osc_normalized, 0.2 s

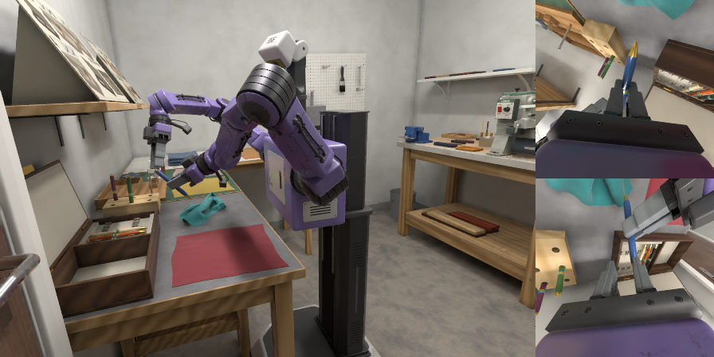R 501 -60 200, 15 41 -90, -42 85 32, 30. L 457 -32 141, 78 -44 -44, 33 89 -31, 12. Base. Camera 368 905 376, -22 -94 -26, -97 24 -5

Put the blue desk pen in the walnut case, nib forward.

[0.162, -0.186, -0.031, -0.026, -0.189, -0.077, 0.36, 0.076, 0.084, -0.023, 0.095, 0.174, 0.067, 0.87, 0.000, 0.000, 0.000]
